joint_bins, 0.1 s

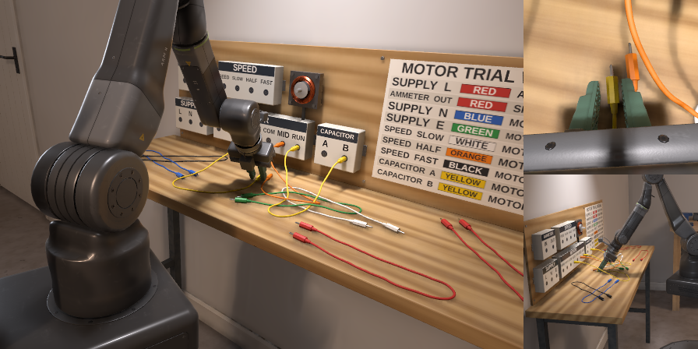R joints -35 38 108 1 0 0, 520 238 837, 47 32 -82, 56 -83 0, 22. Torso joints 396. Base. Camera -32 -545 1187, 55 76 -34, 82 -57 5

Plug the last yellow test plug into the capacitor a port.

128 128 128 128 128 128 0 128 128 128 128
